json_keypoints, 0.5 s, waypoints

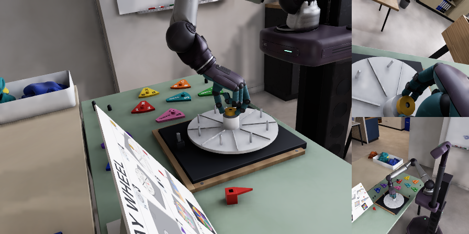R 413 181 97, 0 0 -100, -82 58 0, 27, tips 15 22 125, 24 64 126, 6 64 126, -10 40 66, -22 39 60. Base. Camera 758 813 448, -25 -86 -45, -93 34 -12
{"arm": {"points": [414.1, 181.4, 217.3, 432.6, 167.8, 97.2, 394.4, 194.7, 97.4], "thumb": [14.6, 22.0, 124.6], "index": [24.1, 63.6, 126.3], "middle": [6.2, 63.9, 126.0], "ring": [-9.9, 40.4, 65.8], "little": [-21.6, 38.7, 59.8]}, "base": [0.0, 0.0, 0.000]}

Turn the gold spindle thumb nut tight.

{"arm": {"points": [414.7, 180.8, 217.0, 426.0, 172.3, 97.0, 402.4, 188.9, 97.0], "thumb": [16.2, 40.3, 120.1], "index": [22.2, 52.9, 122.8], "middle": [6.2, 56.8, 122.2], "ring": [-9.9, 40.4, 60.4], "little": [-19.9, 39.0, 54.4]}, "base": [-0.1, -0.1, 0.000]}
